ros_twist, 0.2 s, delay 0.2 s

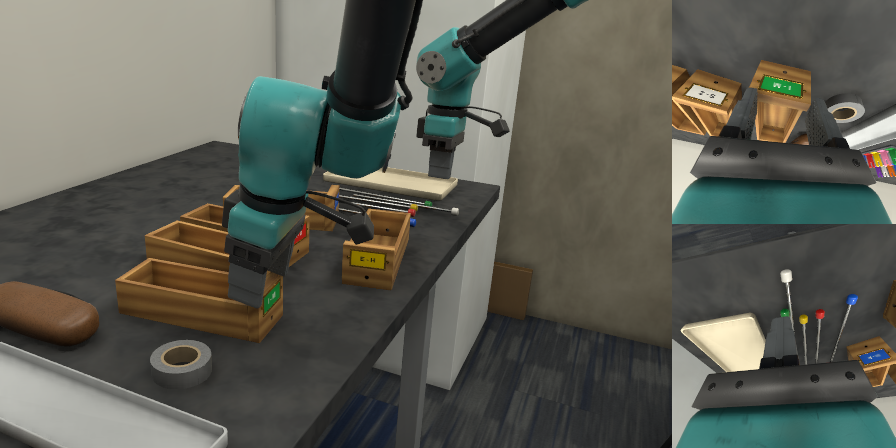R 744 -275 855, -1 6 -100, -31 95 6, 0. L 647 241 851, 22 -1 -98, -39 91 -10, 61. Camera 164 651 1163, 62 -69 -36, -74 -68 3

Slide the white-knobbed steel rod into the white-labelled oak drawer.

right_twist: {linear: {x: -0.043, y: -0.003, z: -0.030}, angular: {x: -0.04, y: 0.00, z: -0.02}}
right_gripper: {position: 0.020}
left_twist: {linear: {x: -0.002, y: -0.001, z: 0.038}, angular: {x: -0.03, y: 0.00, z: -0.01}}
left_gripper: {position: 0.075}
